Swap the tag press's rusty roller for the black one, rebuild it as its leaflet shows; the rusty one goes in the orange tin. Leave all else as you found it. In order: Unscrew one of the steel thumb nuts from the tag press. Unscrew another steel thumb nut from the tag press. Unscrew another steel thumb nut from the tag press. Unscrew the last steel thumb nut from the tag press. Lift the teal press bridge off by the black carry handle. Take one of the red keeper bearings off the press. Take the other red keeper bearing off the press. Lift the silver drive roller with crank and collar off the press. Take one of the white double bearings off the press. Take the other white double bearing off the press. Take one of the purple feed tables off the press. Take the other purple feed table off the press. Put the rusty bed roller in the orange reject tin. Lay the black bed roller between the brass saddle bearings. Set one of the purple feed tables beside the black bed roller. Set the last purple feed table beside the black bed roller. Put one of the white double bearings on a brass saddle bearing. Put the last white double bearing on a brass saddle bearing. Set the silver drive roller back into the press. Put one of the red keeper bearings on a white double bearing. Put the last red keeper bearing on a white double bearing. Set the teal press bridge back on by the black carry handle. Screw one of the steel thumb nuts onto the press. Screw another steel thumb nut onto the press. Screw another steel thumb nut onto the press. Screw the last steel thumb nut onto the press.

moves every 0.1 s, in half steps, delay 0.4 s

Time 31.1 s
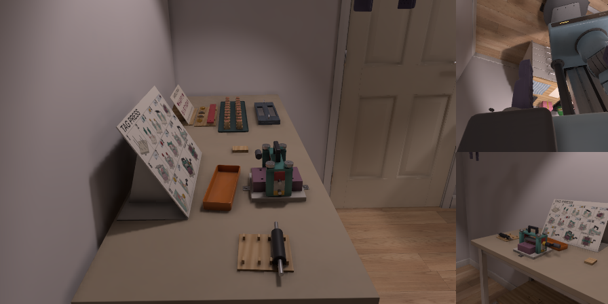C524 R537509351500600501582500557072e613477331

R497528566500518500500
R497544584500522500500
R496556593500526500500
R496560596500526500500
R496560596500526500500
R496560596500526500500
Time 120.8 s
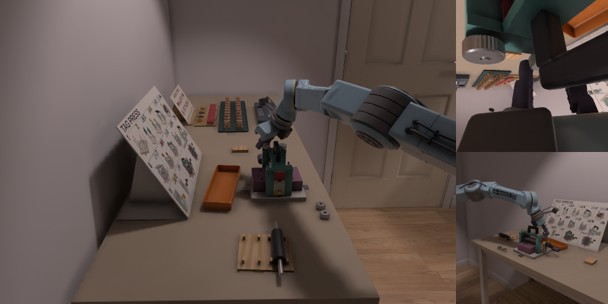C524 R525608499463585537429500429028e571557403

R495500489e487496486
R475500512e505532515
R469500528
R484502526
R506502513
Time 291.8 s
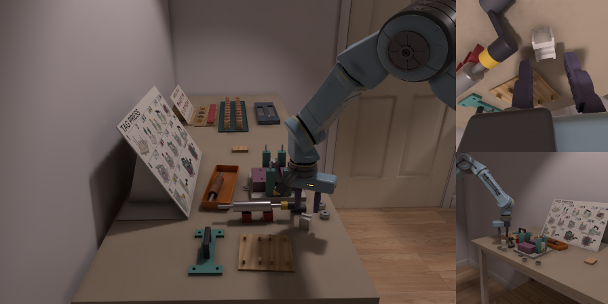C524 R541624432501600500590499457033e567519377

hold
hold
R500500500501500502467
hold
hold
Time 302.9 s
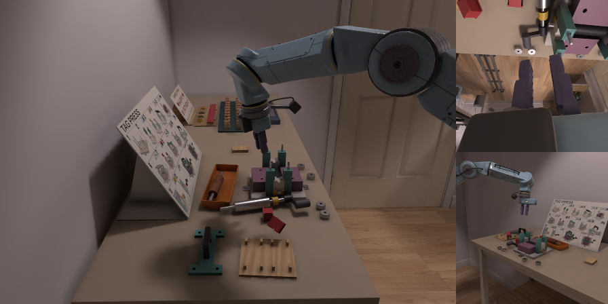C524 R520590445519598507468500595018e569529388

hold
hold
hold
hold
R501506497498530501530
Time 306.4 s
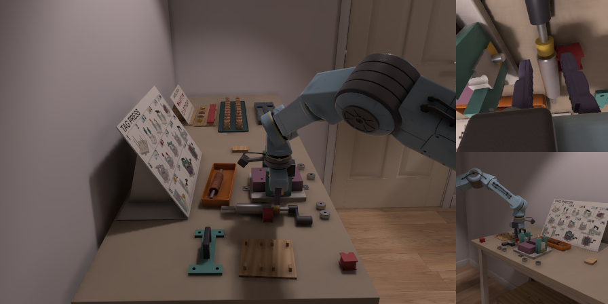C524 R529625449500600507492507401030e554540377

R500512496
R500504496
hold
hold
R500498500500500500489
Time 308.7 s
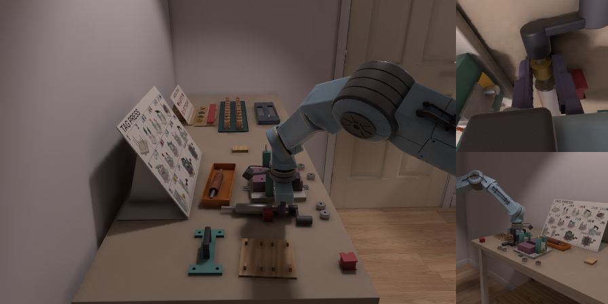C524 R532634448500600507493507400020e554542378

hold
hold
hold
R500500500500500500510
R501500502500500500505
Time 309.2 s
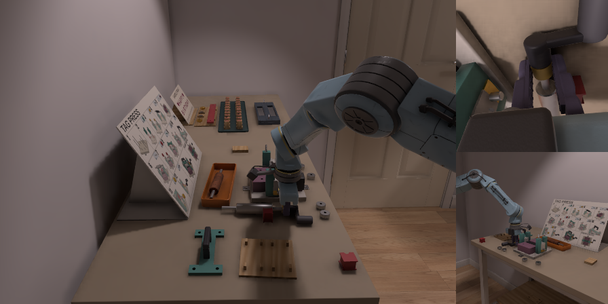C524 R535634448500600507493507400020e555541378

hold
hold
R500500500
R496500500
R491500500500500500493
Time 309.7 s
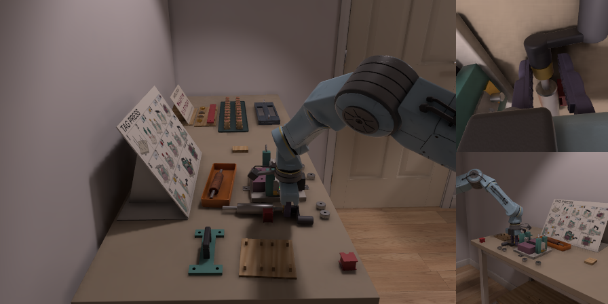C524 R535634448500600507493507400025e555541379

R491500500
hold
R500500500500500500496
hold
hold
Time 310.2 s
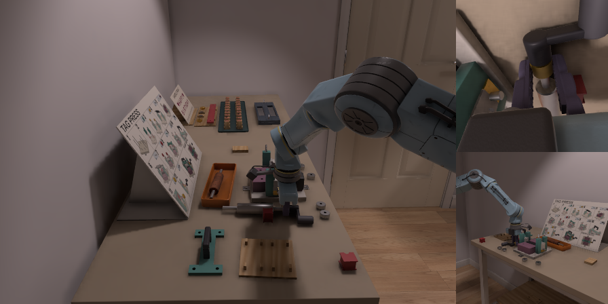C524 R534634448500600507493507400021e555541379

hold
R502500499
R504500500
R504500500
hold
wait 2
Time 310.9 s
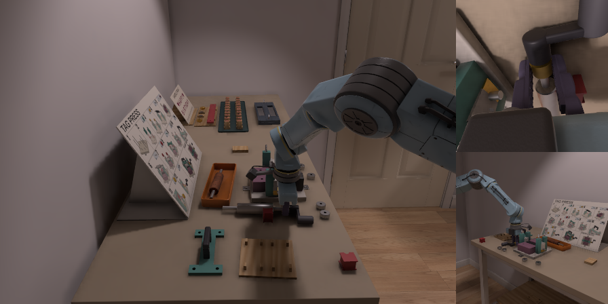C524 R534634448500600507493507400020e554541378

R502500499
hold
R502500499
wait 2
R502500499500500500510
R502500499500500500508
hold
R500500500
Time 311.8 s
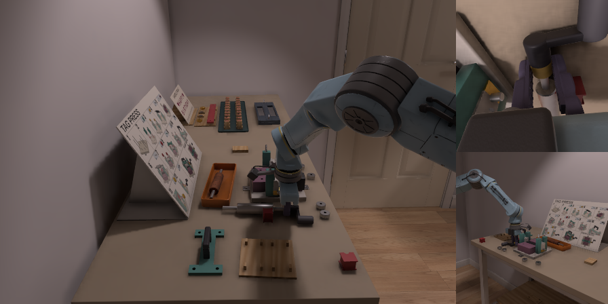C524 R535634448500600507493507400020e555541378

hold
hold
R500498504
R501496506
R502488504
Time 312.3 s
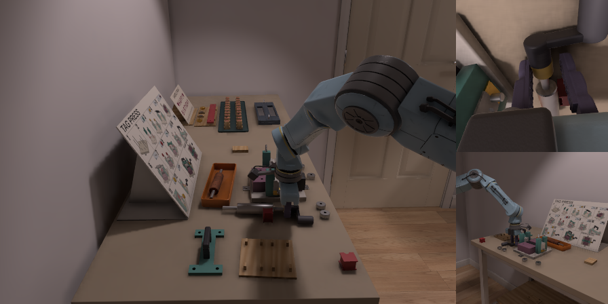C524 R535634448500600507493507400028e555540378

R500478500
R499468498
R498462496500496500508
R494454496498474501500
R488450495499448503500
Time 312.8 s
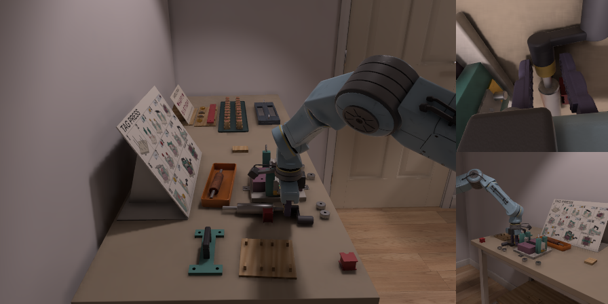C524 R536633449500600507493507400028e555540379

R483456493498422505500
R480464492495404507500
R480472492494394505500
R480480492494394505500
R478484491493392504500
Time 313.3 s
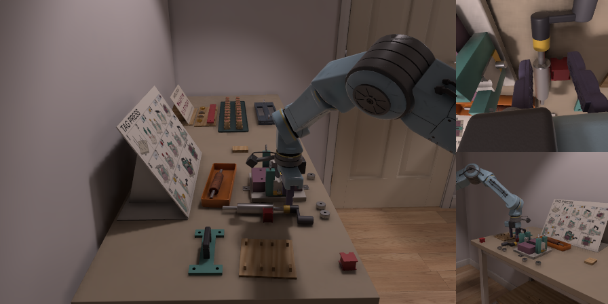C524 R534622448498600506513507401036e559532378

R481488494492394502500
R482492491492392502500
R482494491493394499500
R481498494493394499500
R481504494494394496500
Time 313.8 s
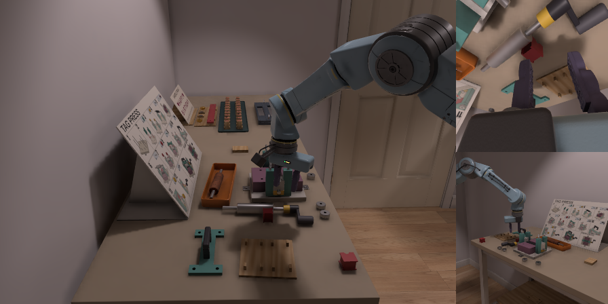C524 R529615445493600495589504454036e569527386

R484510494496394495500
R483516493496394495500
R483528493497396495500
R484540494500404496500
R487548495501428497500
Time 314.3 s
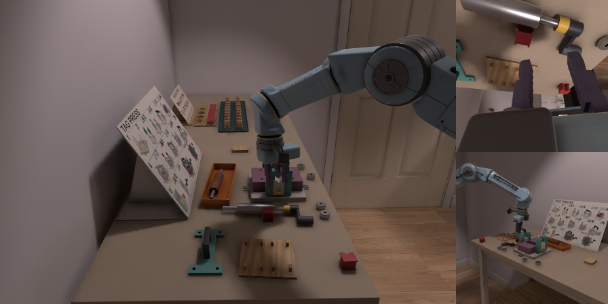C524 R524614443506599486586502551036e570534392

R493548499501460497500
R498530501502482499500
R499512498
hold
R500500500
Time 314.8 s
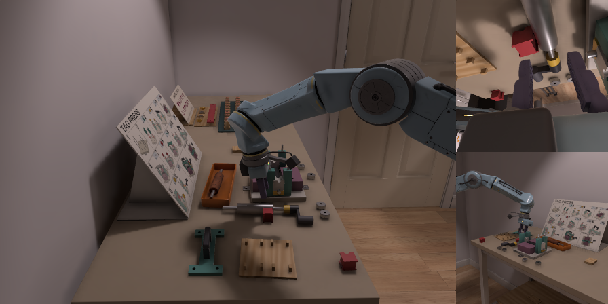C524 R520622442520598496515501599036e565543392

R498500501
R487500502
R479504502
R483518502
R496532500
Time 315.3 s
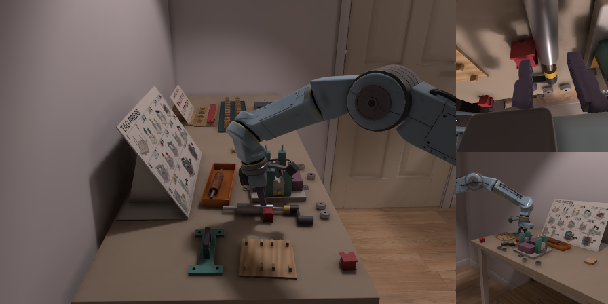C524 R519626442521598499507500600036e564545392

R500534500
R500532500
R500520504
R502510508
hold
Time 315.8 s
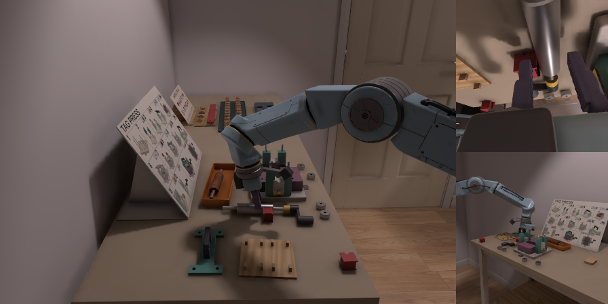C524 R516630442521598499507500600036e562550392

hold
R498500501500500500463
hold
R500500500
hold
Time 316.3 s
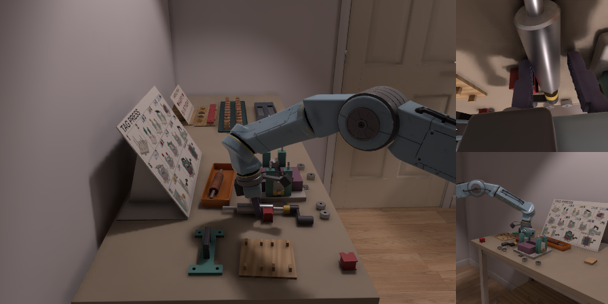C524 R516635443521598499507500600036e561554393

hold
hold
hold
hold
R501496502
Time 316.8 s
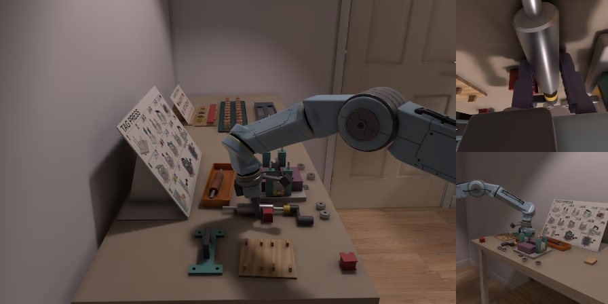C524 R516635443521598499507500600027e561554393

R500490504
R500472504
R499454503
R498438501
R498432501
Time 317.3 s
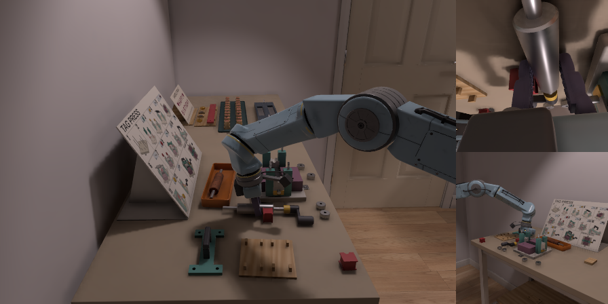C524 R516635443521598498507500600027e561554393

R503424505500494500500
R507420510500488500500
R511422522500474500500
R516428532500460500500
R524438544500444500500
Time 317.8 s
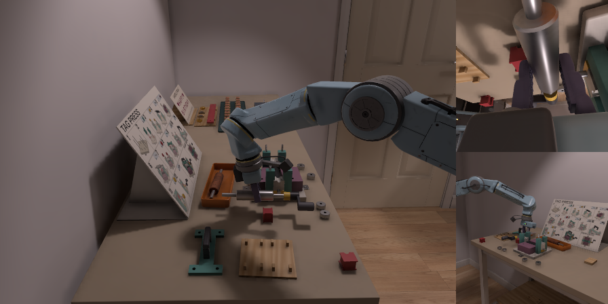C524 R516623444521598499507500600027e562548392

R529448555501430502500
R534462566501420502500
R537474571501414502500
R538490573501408502500
R537502571501408502500
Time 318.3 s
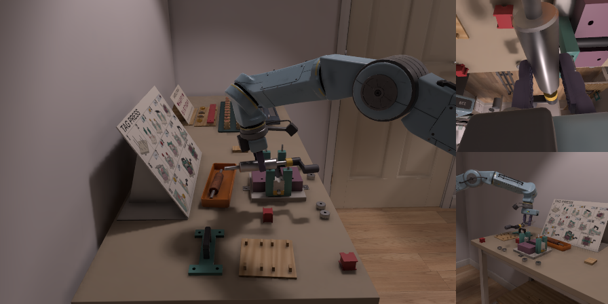C524 R520604451521598504476501597027e567540393

R536516569501412502500
R533528564501420502500
R525538548501440502500
R517546530501458502500
R506546513501478502500
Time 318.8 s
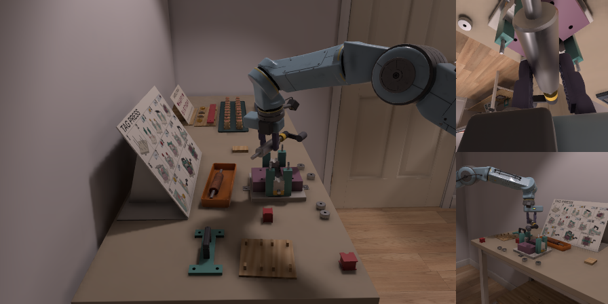C524 R529599468512598517417501556027e578537401

R502540504
R499530498
R501522497
R502510499
hold
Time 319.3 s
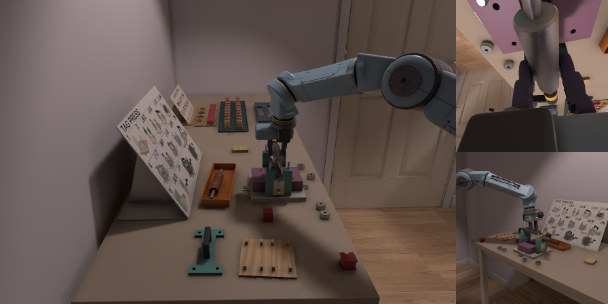C524 R536610481501598521400501500027e585543409

hold
hold
hold
R500500500
R500504500
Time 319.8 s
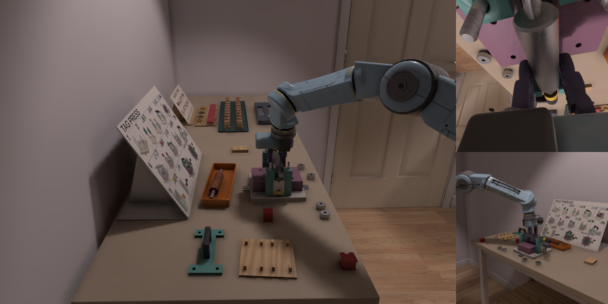C524 R536616481501598521400501500027e585546409

R499508498
R499508498
R500508500
R500508500
R500506500
R500506500
R500506500
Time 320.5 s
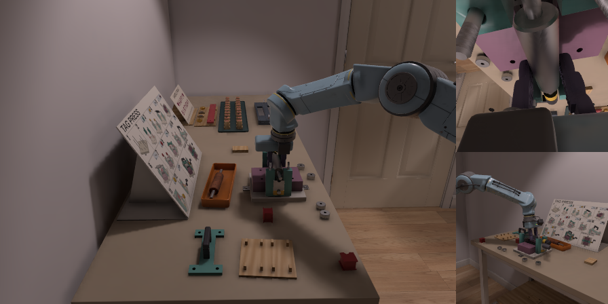C524 R536618481501598521400501500027e585547410

R500506500
hold
R501500497498500501500
hold
hold
